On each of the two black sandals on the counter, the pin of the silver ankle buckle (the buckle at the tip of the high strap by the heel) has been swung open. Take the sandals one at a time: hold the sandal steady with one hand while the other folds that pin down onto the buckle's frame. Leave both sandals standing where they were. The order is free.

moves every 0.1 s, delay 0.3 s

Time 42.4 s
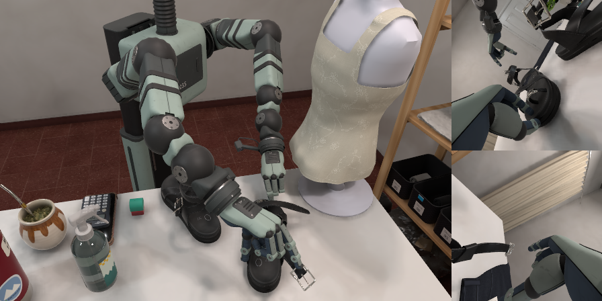C538 R516631336523590462582462458060t513490603i512588604m506536562r491534555e461582426 L527663402511589457506543590002t513471604i513449605m506463555r492465549e528600510

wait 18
R499497502 L500500503
R499495502 L500499504t500498499i500503499m500500501r500500501
R499492503 L500496505t500504500i500497500m500501503r500501503
R499491504 L499492506t499510501i499492501m500500506r500501505
R498490504 L497487508t499511501i499490501r500501505
R497490503 L493482509t500508501
R496487501 L489470510m500500502r500500502e499481508
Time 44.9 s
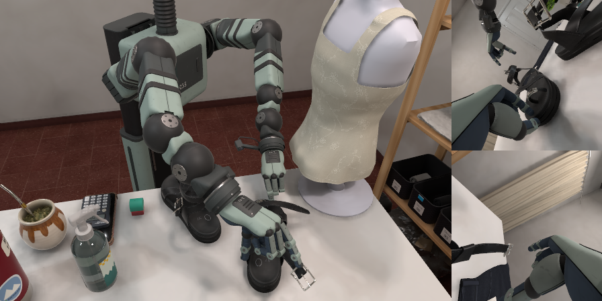C538 R516629336523590462582461458060t513490603i512588604m506536562r491534555e461580426 L527662403511590457506542590002t513471604i513449604m506464557r492466551e529598511

R495485500 L486461510t500501500i500499500e497476510
R495486499 L486460507t500503500i500497500e493477508
R495488498 L486464504t500506500i500494500e491481505
R497492497 L489474502t500510500i500491500
R499495498 L492486502t500512500i500489500
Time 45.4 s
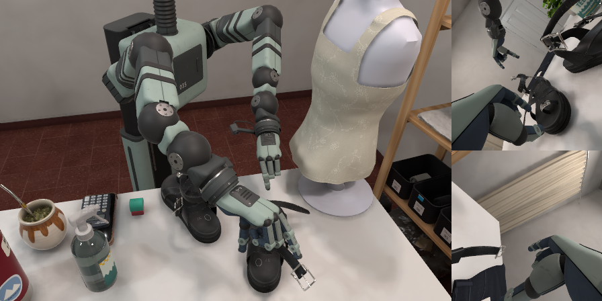C538 R514623336523590462582462458060t513490603i512588604m506536562r491534555e458578426 L522648407511590457506543590016t512481605i512440605m506464562r492466555e527587516

L496494502t500512500i500488500
Lt500512500i500488500
Lt500512500i500489500
Lt500512499i500491500
Lt500510498i500491498
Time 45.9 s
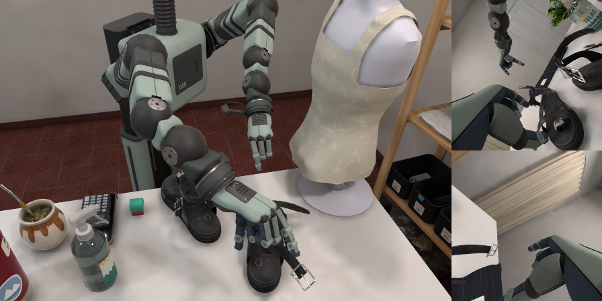C538 R513620334523590462582462458060t513490603i512588604m506536562r491534555e457579425 L518639407511590457506543590037t512495605i512426605m506464562r492466555e525583517

hold
hold
L499499502
hold
hold
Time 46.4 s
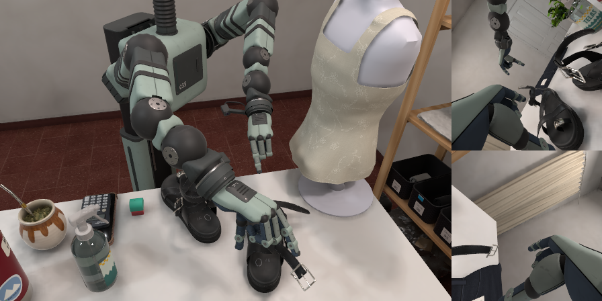C538 R513620334523590462582462458060t513490603i512588604m506536562r491534555e457579425 L518639408511590457506543590058t512509603i512414605m506464562r492466555e525583517

hold
hold
hold
hold
hold
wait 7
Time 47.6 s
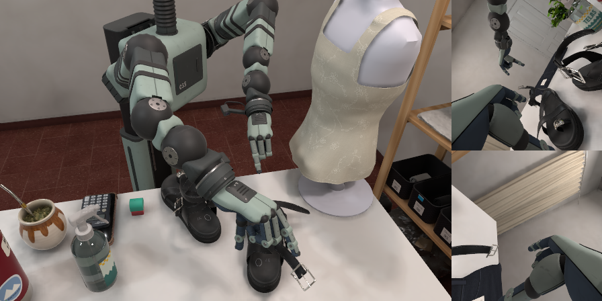C538 R513620334523590462582462458060t513490603i512588604m506536562r491534555e457579425 L518639408511590457506543590058t512510603i512415605m506464562r492466555e525582517

hold
hold
hold
hold
hold
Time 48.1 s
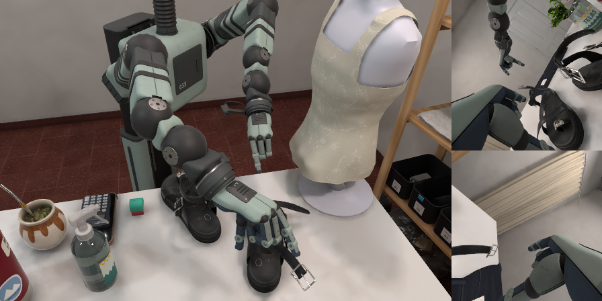C538 R513620334523590462582462458060t513490603i512588604m506536562r491534555e457579425 L518639408511590457506543590058t512510603i512414605m506464562r492466555e525582517

hold
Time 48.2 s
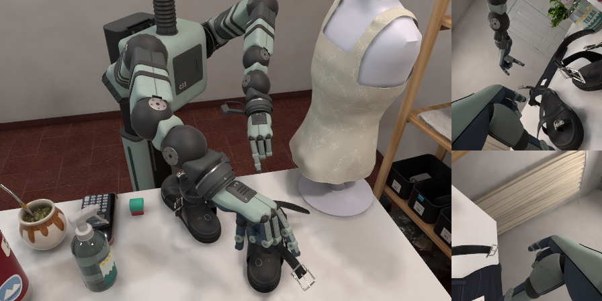C538 R513620334523590462582462458060t513490603i512588604m506536562r491534555e457579425 L518639408511590457506543590058t512510603i512414605m506464562r492466555e525582517

hold
hold
hold
hold
hold
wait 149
done
